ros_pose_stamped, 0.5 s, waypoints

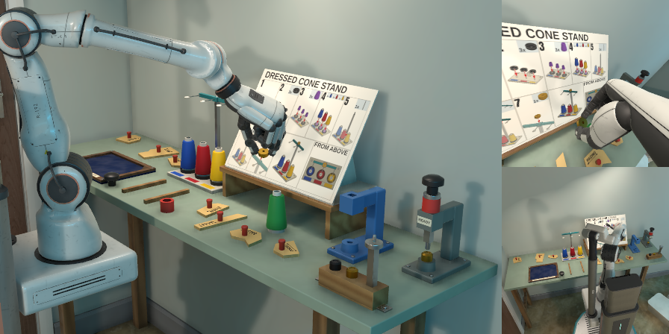R 510 -193 1002, 24 25 -94, 67 -74 -3, 11, tips 21 43 176, 22 87 179, 10 64 90, -14 60 80, -31 59 73. Base. Camera -618 -1506 1490, 61 74 -30, 77 -64 0
pose: {position: {x: 0.5103, y: -0.1929, z: 1.0023}, orientation: {x: -0.920, y: -0.350, z: -0.157, w: 0.077}}
gripper: {position: 0.0108}
thumb: {thumb_x: 0.0214, thumb_y: 0.0433, thumb_z: 0.1763}
index: {index_x: 0.0218, index_y: 0.0867, index_z: 0.1786}
middle: {middle_x: 0.0095, middle_y: 0.0639, middle_z: 0.0896}
ring: {ring_x: -0.0140, ring_y: 0.0602, ring_z: 0.0798}
little: {little_x: -0.0309, little_y: 0.0590, little_z: 0.0726}
base: {forward: 0.0000, left: 0.0000, turn_left: 0.000}

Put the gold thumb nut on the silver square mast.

pose: {position: {x: 0.5790, y: -0.0395, z: 1.1088}, orientation: {x: -0.814, y: -0.522, z: -0.203, w: 0.156}}
gripper: {position: 0.0000}
thumb: {thumb_x: 0.0221, thumb_y: 0.0533, thumb_z: 0.1742}
index: {index_x: 0.0229, index_y: 0.0773, index_z: 0.1760}
middle: {middle_x: 0.0094, middle_y: 0.0640, middle_z: 0.0897}
ring: {ring_x: -0.0142, ring_y: 0.0605, ring_z: 0.0794}
little: {little_x: -0.0304, little_y: 0.0589, little_z: 0.0726}
